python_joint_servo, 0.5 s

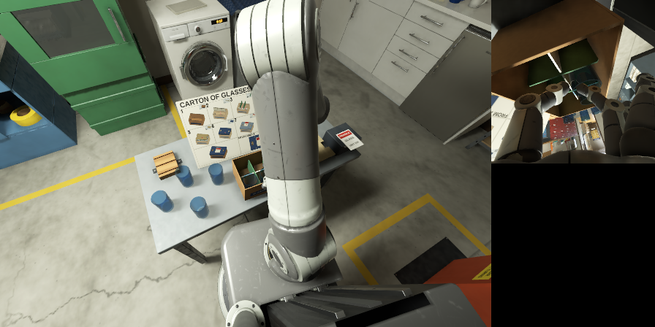R joints -17 28 -49 129 22 80 107, 384 -44 101, -13 50 -86, -95 17 25, 12, tips 0 -19 176, 30 115 165, 0 16 178, -30 110 168. Torso joints 717. Base. Camera 7 140 772, 52 -13 -84, -24 -97 0
arm.servo_j([-0.288, 0.487, -0.850, 2.256, 0.392, 1.388, 1.862])
arm.gripper.move(0.012)
arm.move_thumb(0.000, -0.019, 0.176)
arm.move_index(0.030, 0.115, 0.165)
arm.move_middle(0.000, 0.016, 0.178)
arm.move_ring(-0.030, 0.110, 0.168)
torso.move(0.717)
base.move(0.000, 0.000, 0.000)

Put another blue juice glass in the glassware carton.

arm.servo_j([-0.328, 0.380, -0.894, 2.316, 0.419, 1.303, 1.860])
arm.move_index(0.030, 0.124, 0.157)
arm.move_ring(-0.030, 0.125, 0.157)
